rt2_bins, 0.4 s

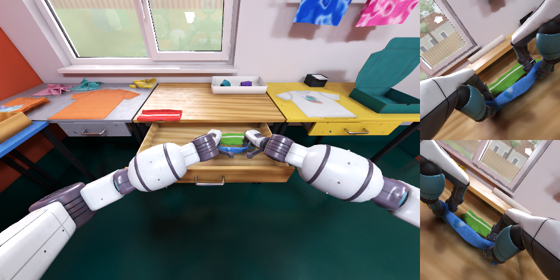R 793 -195 690, 31 5 -95, 94 15 32, 1, tips 23 43 154, 31 65 155, 5 65 154. L 794 -29 690, 31 -4 -95, -94 16 -31, 0, tips 21 -46 154, 30 -66 155, 5 -67 154. Base. Head 0 42. Camera 266 0 1221, 74 0 -67, 0 -100 0

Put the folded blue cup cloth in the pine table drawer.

0 117 128 122 127 134 128 255 128 128 128 128 128 128 128 128 128 118 128 121 129 135 128 255 128 128 128 128 128 128 128 128 128 128 128 128 128 128
